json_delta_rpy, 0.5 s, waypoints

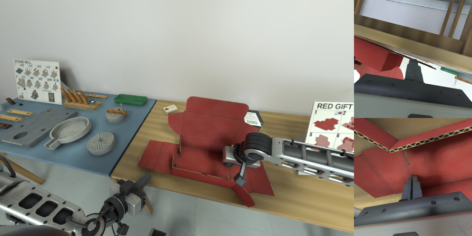R 423 -135 792, 27 6 -96, -2 100 5, 2. L 292 179 785, 88 -25 -41, 23 97 -12, 0. Base. Camera 121 20 1260, 74 18 -64, 24 -97 0

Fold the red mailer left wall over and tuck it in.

{"right": {"position": {"x": -1.7, "y": -2.7, "z": -7.9}, "rotation": {"roll": 7.0, "pitch": 1.0, "yaw": 0.6}, "grip": 0.00}, "left": {"position": {"x": 64.9, "y": 2.0, "z": -3.7}, "rotation": {"roll": 0.1, "pitch": 0.0, "yaw": 0.1}}}
